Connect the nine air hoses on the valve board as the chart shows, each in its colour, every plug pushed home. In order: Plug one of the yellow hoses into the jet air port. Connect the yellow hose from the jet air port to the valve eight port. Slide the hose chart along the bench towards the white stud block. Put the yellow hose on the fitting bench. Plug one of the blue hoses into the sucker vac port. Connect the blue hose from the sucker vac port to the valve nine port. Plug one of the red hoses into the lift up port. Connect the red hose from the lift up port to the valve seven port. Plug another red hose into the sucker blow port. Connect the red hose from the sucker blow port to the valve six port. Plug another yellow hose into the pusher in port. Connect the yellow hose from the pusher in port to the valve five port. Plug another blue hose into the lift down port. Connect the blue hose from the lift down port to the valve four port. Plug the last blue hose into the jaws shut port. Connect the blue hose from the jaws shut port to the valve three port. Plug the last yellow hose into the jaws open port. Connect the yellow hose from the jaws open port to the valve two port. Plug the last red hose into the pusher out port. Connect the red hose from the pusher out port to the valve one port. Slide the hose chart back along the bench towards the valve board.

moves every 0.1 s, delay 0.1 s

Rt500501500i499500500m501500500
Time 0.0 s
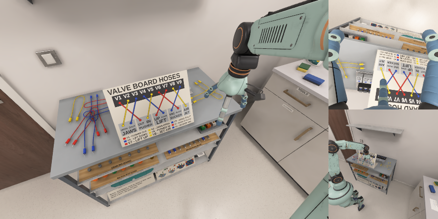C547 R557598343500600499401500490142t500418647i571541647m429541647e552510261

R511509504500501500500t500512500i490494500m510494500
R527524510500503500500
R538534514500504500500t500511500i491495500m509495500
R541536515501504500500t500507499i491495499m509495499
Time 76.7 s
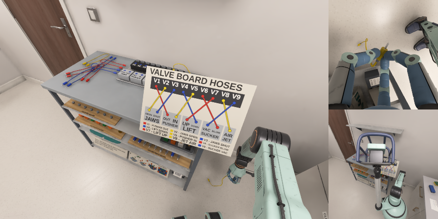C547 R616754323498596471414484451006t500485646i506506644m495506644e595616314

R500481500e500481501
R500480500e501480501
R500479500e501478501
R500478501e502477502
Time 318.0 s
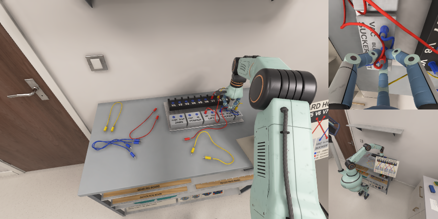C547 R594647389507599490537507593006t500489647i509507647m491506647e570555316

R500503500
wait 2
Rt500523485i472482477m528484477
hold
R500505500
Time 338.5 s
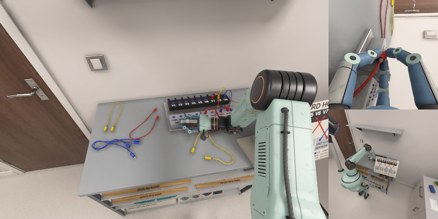C547 R525652364406527523491419558011t500488647i512507647m488508648e571556316

Rt500505497i493496495m507495495
Rt500509494i488493491m512492491
Rt500511494i486492491m514490490
hold
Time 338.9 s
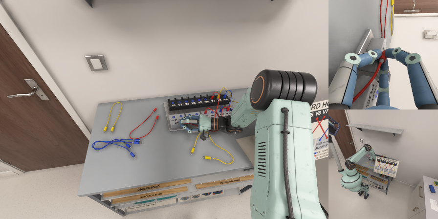C547 R525652364406527523491419558008t500489646i511506646m489508647e571556316

Rm513491492
Ri487494492
Rt500507497i491496495m509493495
R500495499500499499500
R501475498499493496500
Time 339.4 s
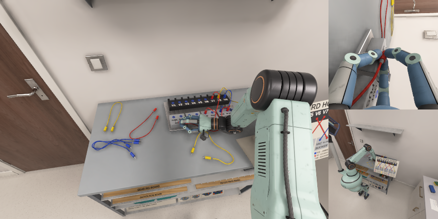C547 R525652364406527523491419558008t500489646i511505646m489507646e571556316

R504456497498487493500i490497495
R513450498498483490500
R525456500499481488500t500509496i488495494m511492493
R538470504499481486500t500510495i487494493m513491492
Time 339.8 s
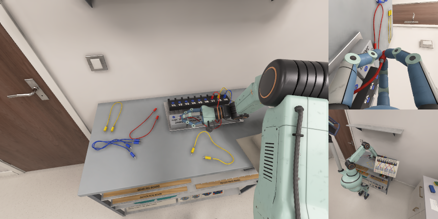C547 R527637363407536507474422557009t500488646i510506646m489507647e569545309

R547484507499482484500
R551492509499484483500
R552495509500486482500m514491492
R552495510502486480500
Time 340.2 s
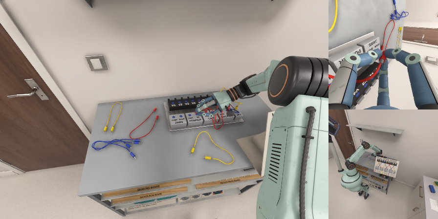C547 R546628365419556484444432547008t500489646i510506646m489507647e573544308

R552496512503487479500
R550496513503489479500
R548497516505491478500
R542498524507492477500
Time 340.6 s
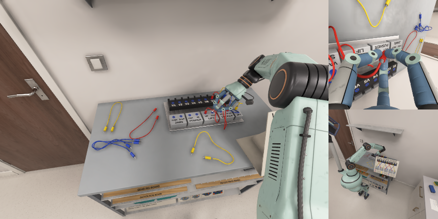C547 R569627369443577473419451532008t500489646i510506646m489507647e576548310

R530500533507493477500
R507502541509495476500
R485504546510496476500
R473504546512497477500
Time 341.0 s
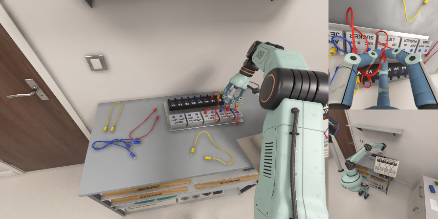C547 R582627383474594478404478520008t500489646i510506646m489507647e573554314

R470507546513498478500
R471511545515499478500
R473520540515500479500
R479534530512500485500i487492492
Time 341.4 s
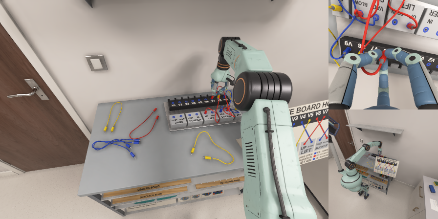C547 R572630403507600495402508516008t500489646i510506646m489507647e559559319

R486541519507500492500
R494528510
hold
hold
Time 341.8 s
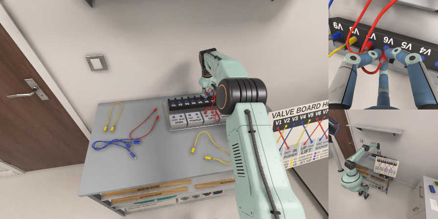C547 R567643412522597506404520517008t500489646i511505646m489507647e552566322

R499501499t500507496i490495495m509494494
hold
hold
R500503500502499499500
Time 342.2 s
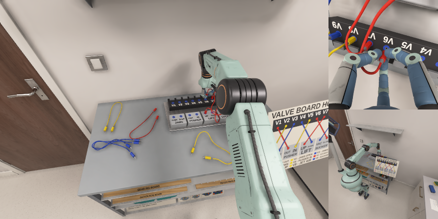C547 R566644412522597506404520517008t500489646i511505646m489507646e552566323

R500506499
R500505499
R500504501
R500504501
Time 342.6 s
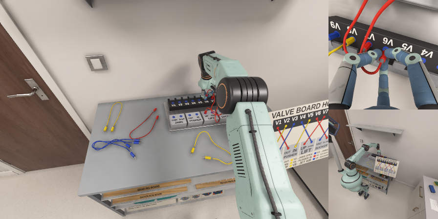C547 R566645412522597508404521517008t500489646i511505646m489507646e552564322

R500504500
R500504500
R500504500
Rt500508497m510493495
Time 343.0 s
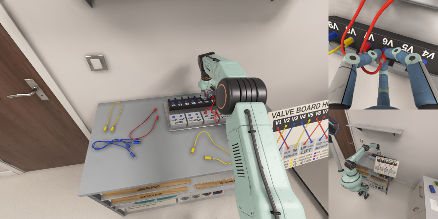C547 R566647412523597508404521517008t500489646i511505646m489507646e552565323

Rt500509496i488494494m512492494
Rt500510496i487494493m513492493
Rt500511495i487493492m514491492
Rt500513493i484492490m517490490
Rt500520488i476487482m525485482
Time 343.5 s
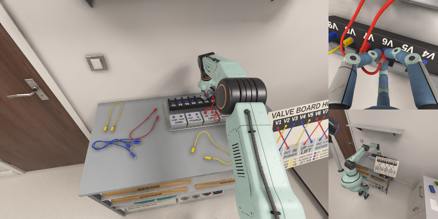C547 R566647412523597508404521517008t500489646i510505646m489507646e552565323

R500503500t500522486i473486479m527484479
R500506500t500522486m528483478
R500509500
R500511500
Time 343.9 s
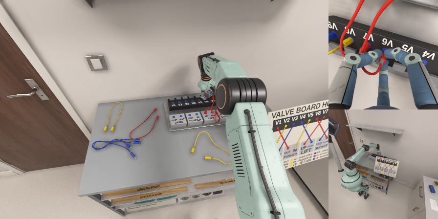C547 R566647412523597508404521517006t500490646i510504645m489507646e552565323

R500511500
R500513500500500500500
R501515500
hold
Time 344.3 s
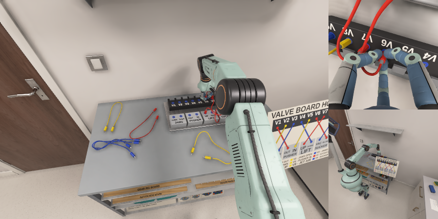C547 R566649413523597509404521517006t500490646i509504645m489506646e552566323

hold
R500506500
R500502500
R500502500
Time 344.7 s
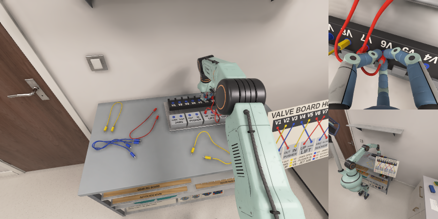C547 R566650413523597509404521517006t500489646i509503645m489506646e552566323

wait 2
R500501500t500518489i477489484m524486482
Rt500503496i493498494m508495493
Rt500485500i512509501m489506500
R500499499t500479501i519513502m482510501
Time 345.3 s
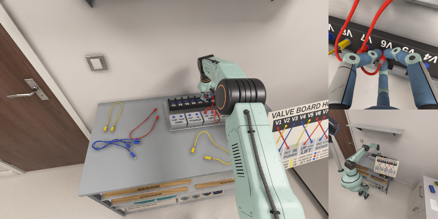C547 R566650412522597509404521517008t500488645i510504644m489506645e552566323

R500494499t500477502i521514503m480512502
R500489500t500482501i513508502m486509502
R500483500t500488500i505503500m490506501
R501475500500500501500m499501500
